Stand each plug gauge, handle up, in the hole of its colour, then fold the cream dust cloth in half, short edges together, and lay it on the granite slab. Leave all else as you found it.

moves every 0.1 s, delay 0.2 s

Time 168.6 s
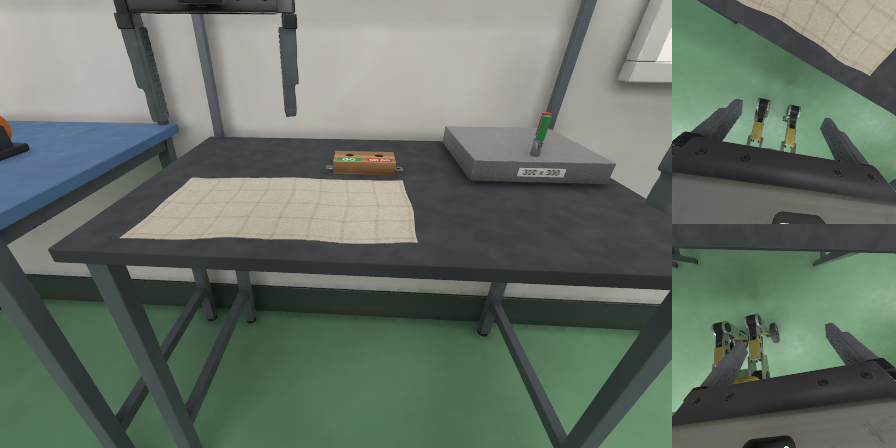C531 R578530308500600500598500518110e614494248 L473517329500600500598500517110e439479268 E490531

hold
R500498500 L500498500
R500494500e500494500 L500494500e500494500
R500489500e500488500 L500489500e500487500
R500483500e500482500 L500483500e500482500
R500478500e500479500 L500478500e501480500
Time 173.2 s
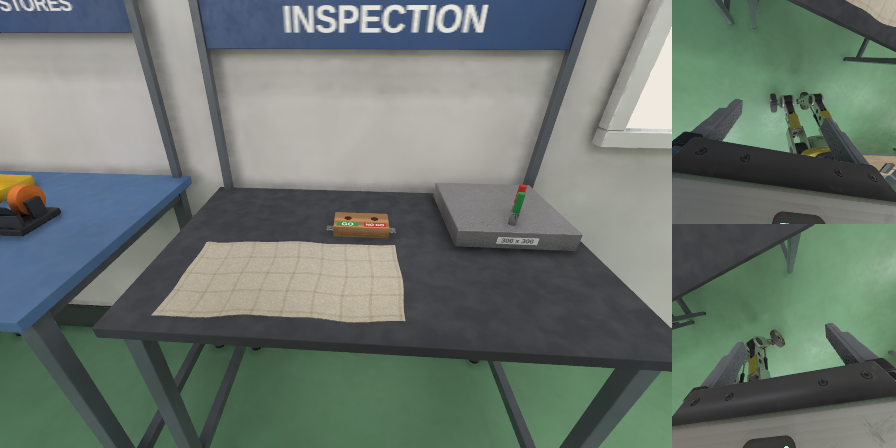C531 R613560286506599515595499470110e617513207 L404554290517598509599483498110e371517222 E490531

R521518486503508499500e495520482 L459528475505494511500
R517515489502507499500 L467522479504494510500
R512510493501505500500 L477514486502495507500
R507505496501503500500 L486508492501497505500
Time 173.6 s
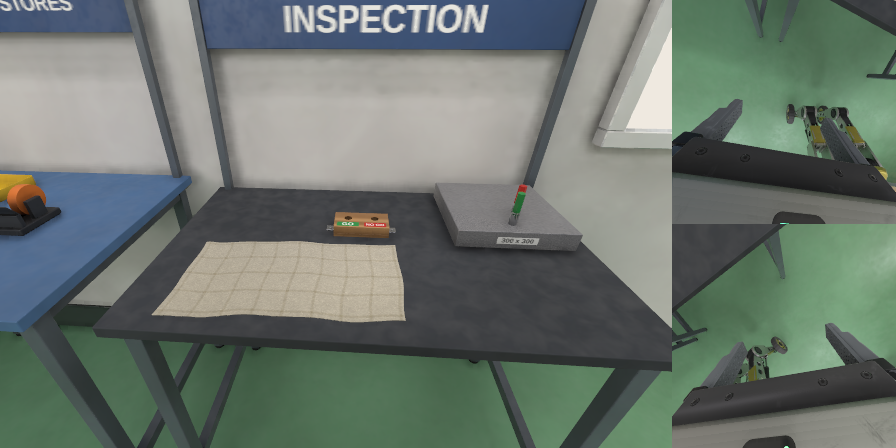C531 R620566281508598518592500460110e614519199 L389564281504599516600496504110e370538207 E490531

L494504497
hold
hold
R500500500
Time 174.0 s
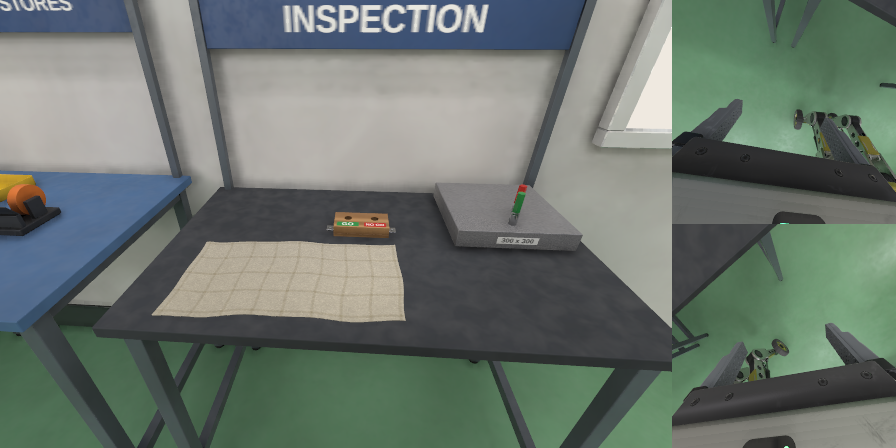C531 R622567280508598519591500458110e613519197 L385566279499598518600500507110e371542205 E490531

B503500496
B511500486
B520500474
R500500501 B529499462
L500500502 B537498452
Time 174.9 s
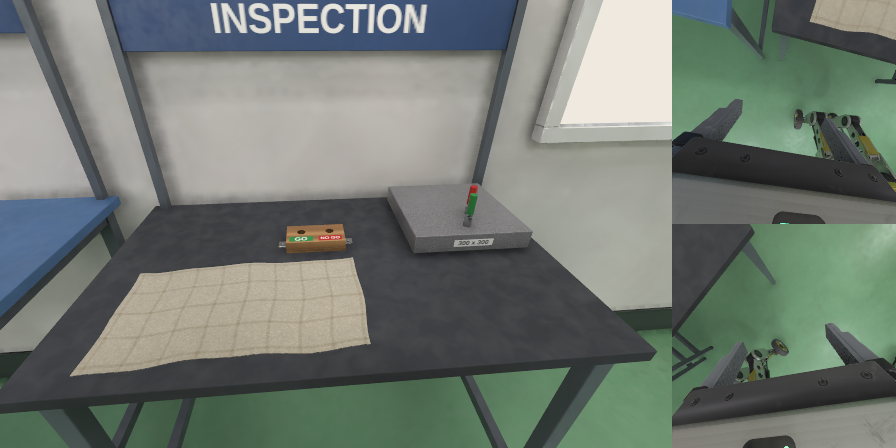C531 R622567279509598519591500458110e613519197 L386566279499598517600500507110e371541205 E490531

L501500501 B559496424
B559496423
B558496424
B555496427
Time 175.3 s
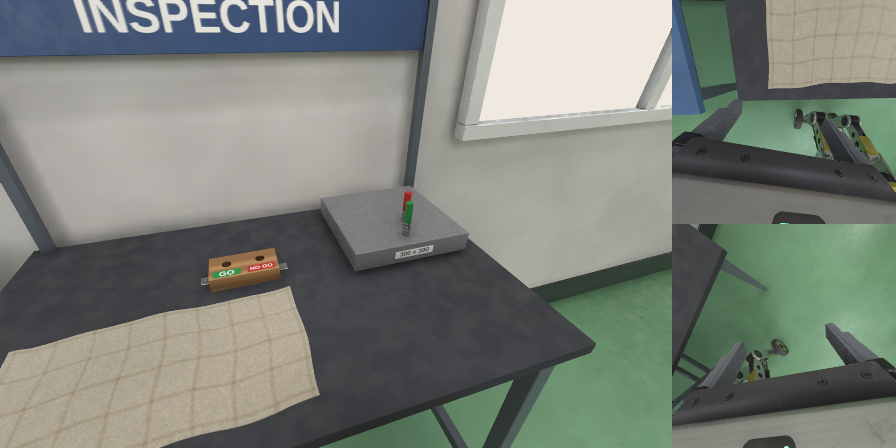C531 R622567279508598519591500458110e613519197 L386566279499598517600500507110e371541205 E490531

B552496432
B547497439
B540498448
B532499457
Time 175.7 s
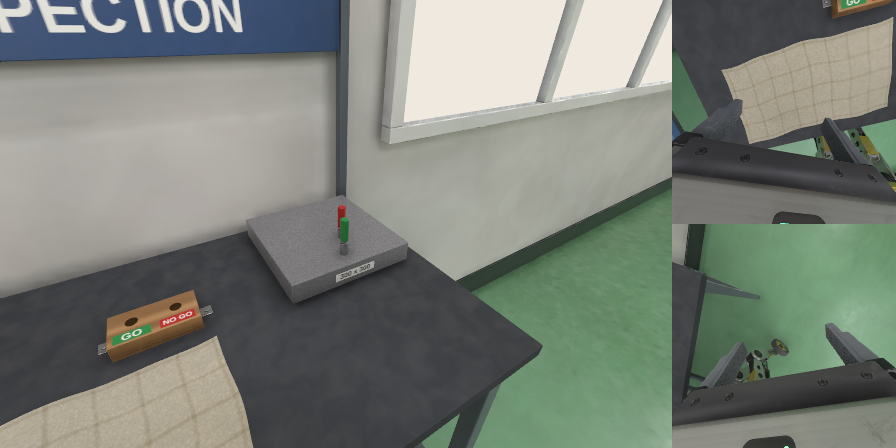C531 R622568279508598519591500458110e613519196 L386566279499599517600500507110e370541205 E490531

L500499498 B525499467
R500499500 B516500478
B507500490
L499500498
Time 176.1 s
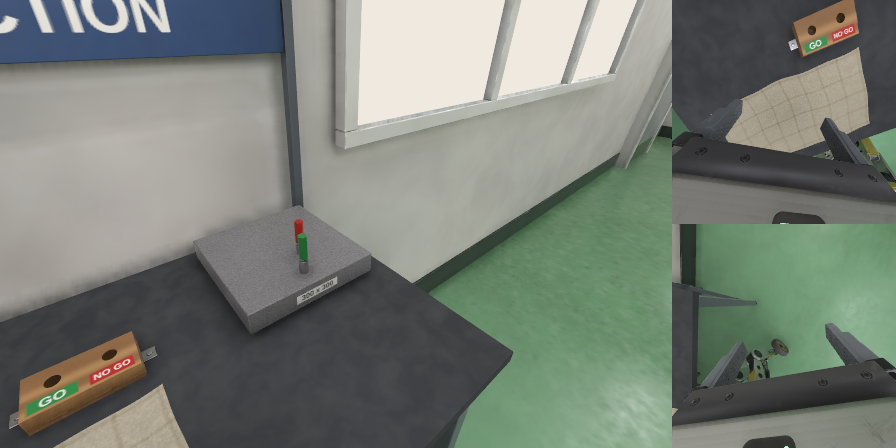C531 R622567279508598519591500458110e613519196 L386566279499599517600500507110e370541205 E490531

R500500499
hold
L500500500
hold
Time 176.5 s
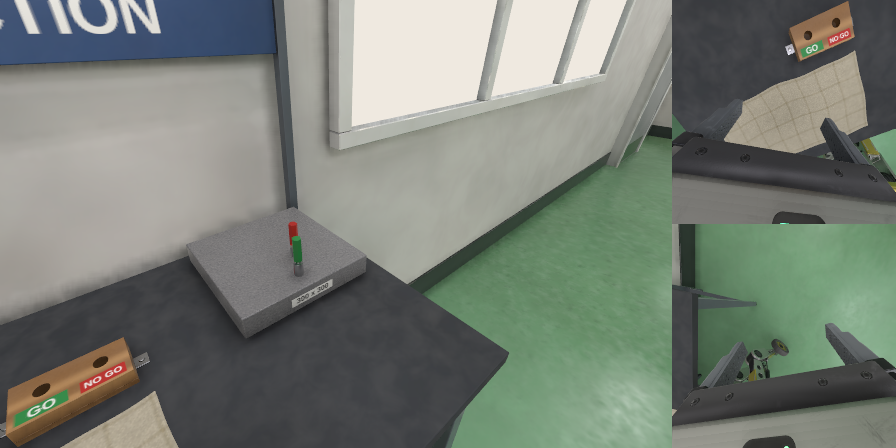C531 R622567280508598519591500458110e613519197 L385566279499598517600500507110e370542205 E490531

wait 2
B500500502
B501500510
B502500522
B503500536
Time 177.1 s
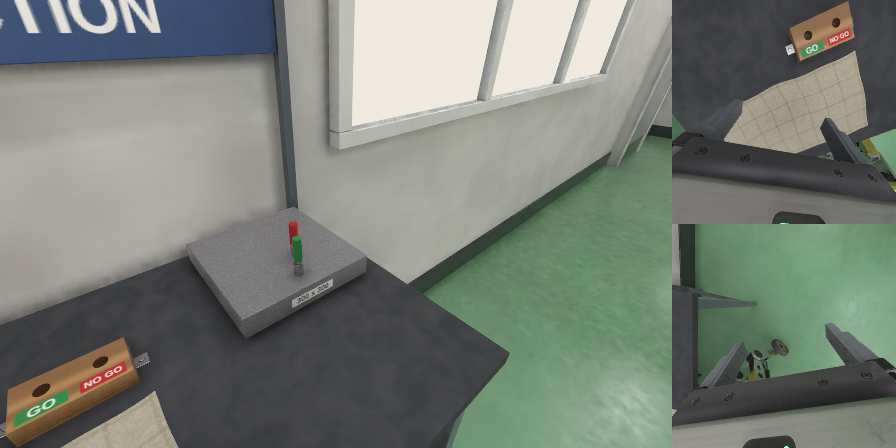C531 R622567280508598519591500458110e613519198 L385566278499598517600500507110e371542204 E490531

R499500501 L499500499 B504500547
B504500557
B505500565
R500500501 B506501571
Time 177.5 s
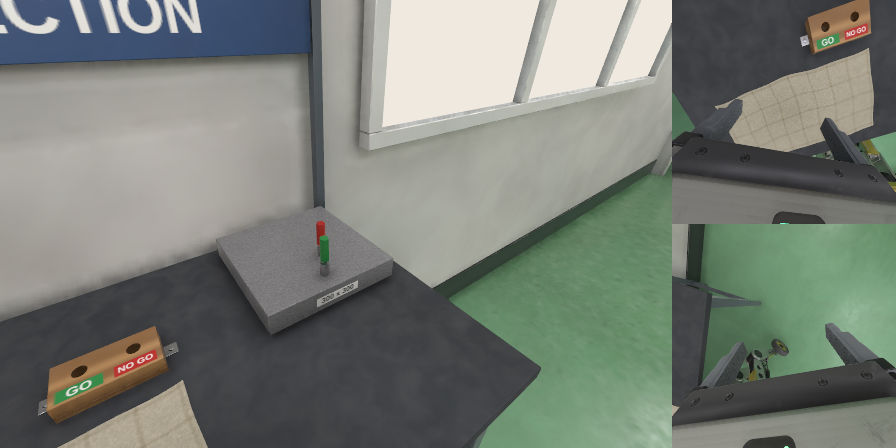C531 R622567280508598519591500458110e613519200 L385566278499598517600500507110e371542202 E490531

B506501574
B506500575
L500500499 B506500573
B506500569
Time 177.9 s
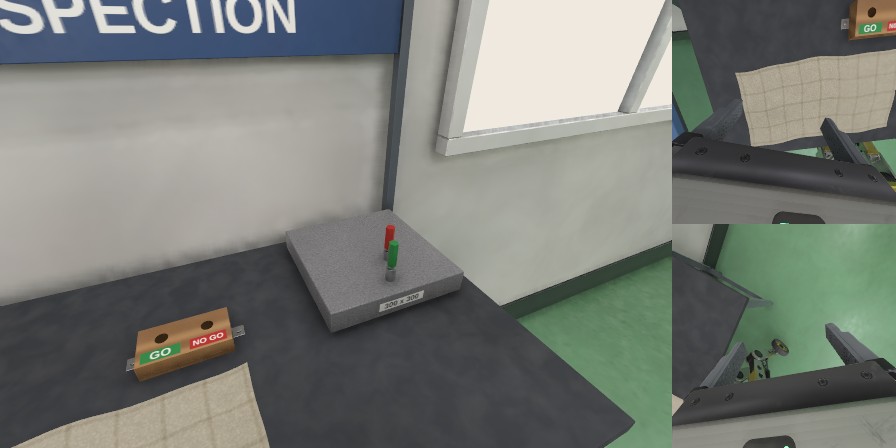C531 R622567280508598519591500458110e614519201 L385566278499598517600500507110e371542201 E490531

B505501563
B504501554
R500500499 L500500500 B503500544
B502500532
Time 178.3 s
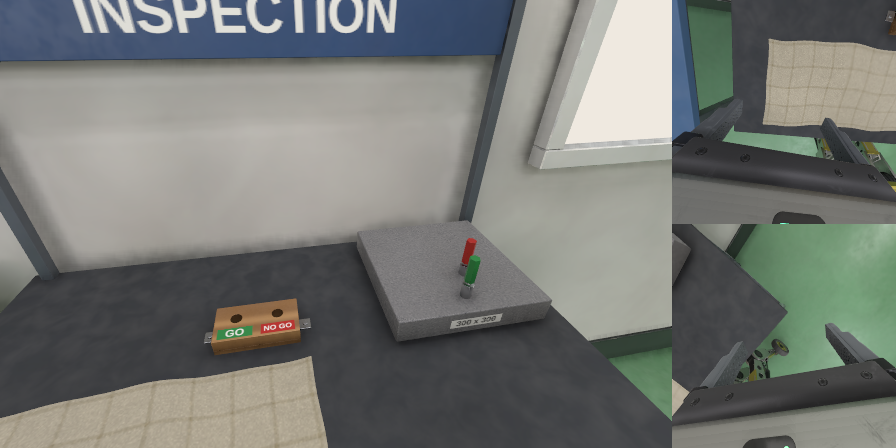C531 R622567280508598519591500458110e614519200 L385566278499598518600500507110e371542202 E490531

R501500499 L501500501 B502500519
hold
L501500501 B500500501
B500500501
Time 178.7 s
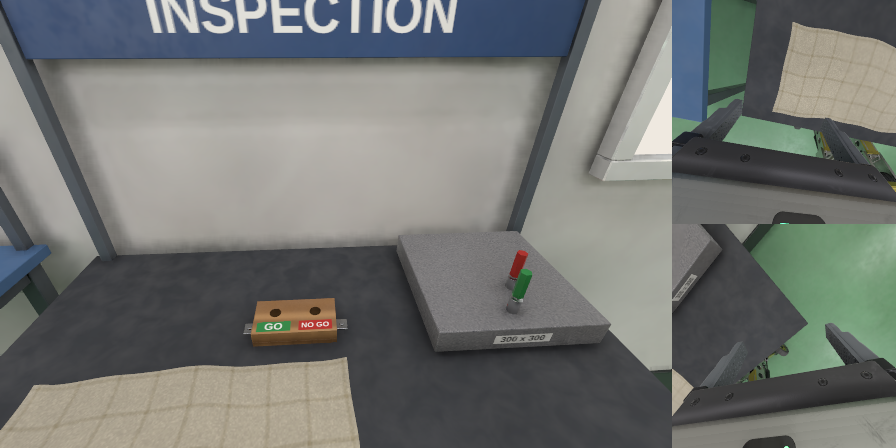C531 R622567280509598519591500458110e613519197 L385566278499598518600500507110e371542205 E490531

R500500499 L500500500 B500500504
B500500506
B501500508
B501500509
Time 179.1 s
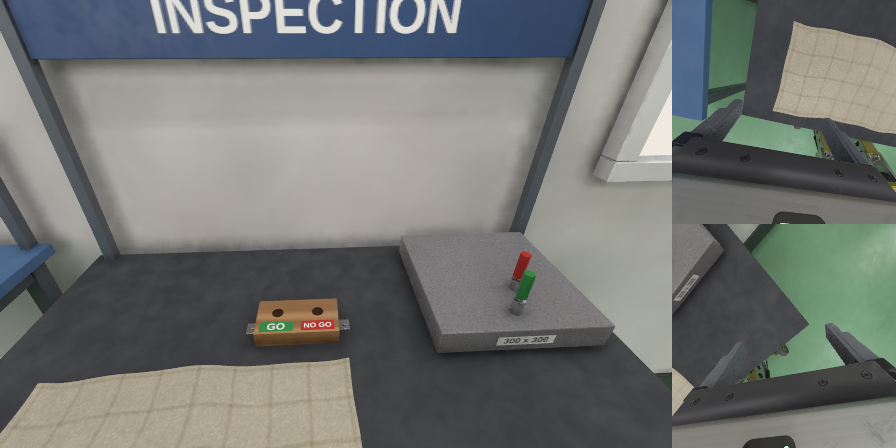C531 R622567280508598519591500458110e613519197 L385566278499598517600500507110e371542205 E490531

B501500510
B501500511
B501500512
B501500513
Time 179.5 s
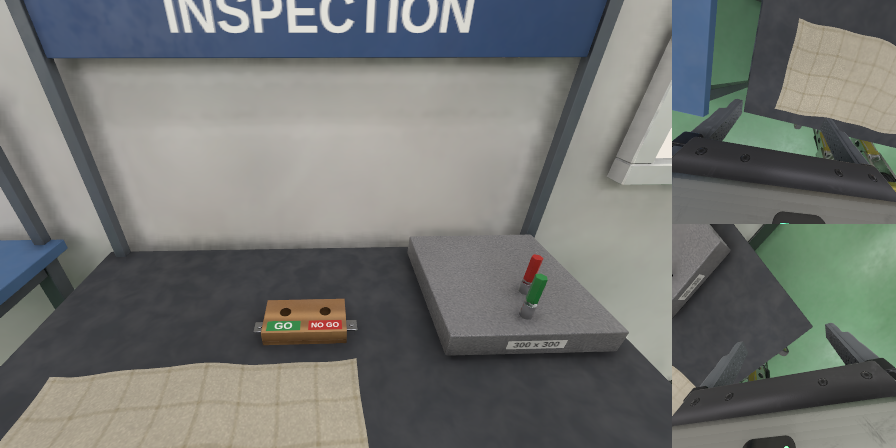C531 R622567280508598519591500458110e613519198 L385566278499598517600500507110e371542204 E490531

B501500514
B501500515
B501500516
B501500516
